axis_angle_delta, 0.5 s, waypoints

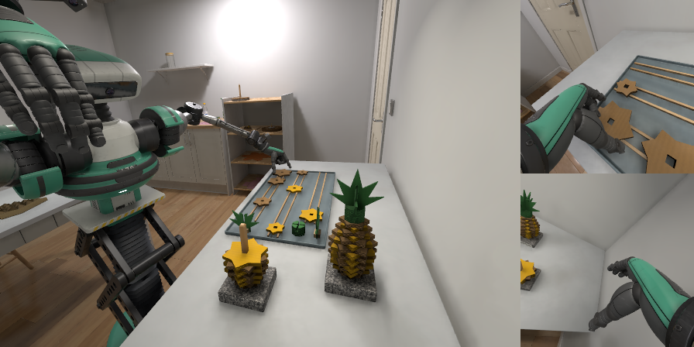R 548 -248 429, 0 0 -100, 100 0 0, 96, tips 15 -12 123, 21 106 124, 4 106 125, -13 107 122, -28 104 102. L 290 691 41, 38 -14 -91, -36 -93 -1, 63, tips 15 7 124, 15 -100 126, 6 -44 74, -10 -40 66, -22 -39 60. Base. Camera 887 -351 468, -54 76 -35, 83 56 -7

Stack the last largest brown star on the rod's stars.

right position: 0.0 0.0 0.0; thumb: 0.0 0.0 0.0
left position: -0.2 0.0 -2.0; rotation: 0.71 0.70 0.01 0.3; gripper: 5.4; thumb: 0.0 -0.7 0.0; index: 0.0 0.3 0.0; middle: 0.0 0.0 0.0; little: 0.0 0.0 0.0
base: 0.0 0.0 0.0
